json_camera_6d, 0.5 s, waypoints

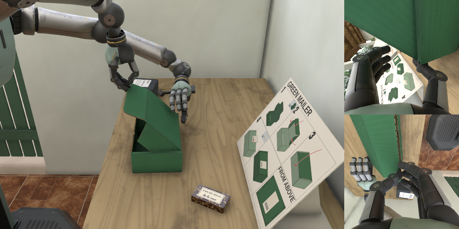R -154 -105 1084, 11 80 59, -99 10 4, 0, tips 0 -6 144, 23 1 146, 0 8 147, -23 3 145. L 34 -4 1173, -3 76 -65, 24 64 73, 50, tips 0 35 145, 23 -33 146, 0 -33 146, -23 -33 147. Base. Camera 1465, 0 -87 -50
{"right": {"position": [-0.154, -0.105, 1.084], "rotation": [0.033, 0.591, -0.806, -0.994, 0.105, 0.036], "gripper": 0.000, "thumb": [0.000, -0.006, 0.144], "index": [0.023, 0.001, 0.146], "middle": [0.000, 0.008, 0.147], "ring": [-0.023, 0.003, 0.145]}, "left": {"position": [0.034, -0.004, 1.173], "rotation": [-0.969, 0.138, 0.204, 0.245, 0.638, 0.730], "gripper": 0.050, "thumb": [0.000, 0.035, 0.145], "index": [0.023, -0.033, 0.146], "middle": [0.000, -0.033, 0.146], "ring": [-0.023, -0.033, 0.147]}, "base": [0.000, 0.000, 0.000]}

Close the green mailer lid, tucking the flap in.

{"right": {"position": [-0.159, -0.074, 1.101], "rotation": [0.080, 0.572, -0.816, -0.827, 0.495, 0.266], "gripper": 0.000, "thumb": [0.000, -0.002, 0.142], "index": [0.023, 0.000, 0.146], "middle": [0.000, 0.004, 0.145], "ring": [-0.023, 0.003, 0.145]}, "left": {"position": [0.027, -0.004, 1.173], "rotation": [-0.971, 0.135, 0.196, 0.237, 0.635, 0.736], "gripper": 0.050, "thumb": [0.000, 0.035, 0.145], "index": [0.023, -0.033, 0.146], "middle": [0.000, -0.033, 0.146], "ring": [-0.023, -0.033, 0.147]}, "base": [0.000, 0.000, 0.000]}
